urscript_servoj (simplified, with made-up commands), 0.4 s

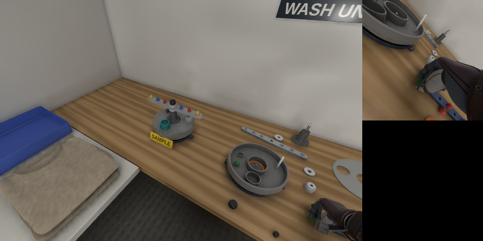R joints 83 61 -107 119 -141 53 -110, 479 -193 29, 0 0 -100, 99 15 0, 10, tips 12 29 105, 21 50 106, 5 53 105, -8 34 51, -17 33 46. Torso joints 613. Base. Camera 124 42 545, 66 41 -63, 52 -85 0
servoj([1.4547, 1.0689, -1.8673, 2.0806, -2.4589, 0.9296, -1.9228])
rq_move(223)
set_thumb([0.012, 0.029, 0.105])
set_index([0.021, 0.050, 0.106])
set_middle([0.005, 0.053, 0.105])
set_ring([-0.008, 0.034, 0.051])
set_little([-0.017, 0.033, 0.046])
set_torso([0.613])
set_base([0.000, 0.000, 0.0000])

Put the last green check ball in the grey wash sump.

servoj([1.5980, 0.8608, -1.8073, 2.0827, -2.3163, 1.2318, -1.6862])
rq_move(255)
set_thumb([0.014, 0.040, 0.102])
set_index([0.019, 0.043, 0.104])
set_middle([0.005, 0.048, 0.103])
set_ring([-0.008, 0.035, 0.048])
set_little([-0.018, 0.034, 0.043])
set_torso([0.611])
